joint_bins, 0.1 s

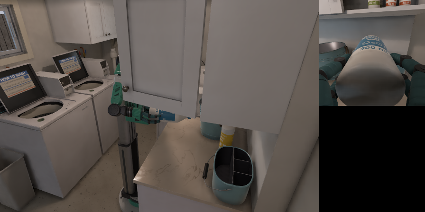R joints 86 28 117 78 92 -57, 330 -351 357, 96 27 -9, 27 -96 0, 68, tips 19 -44 146, 18 41 146, -18 40 146, -18 -44 146. Torso joints 907. Camera 666 -1264 909, -30 84 -45, 94 34 -1

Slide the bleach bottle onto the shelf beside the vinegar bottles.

128 117 126 131 129 142 108 128 128 128 128 128 128 128 128 128 128 128 128 128
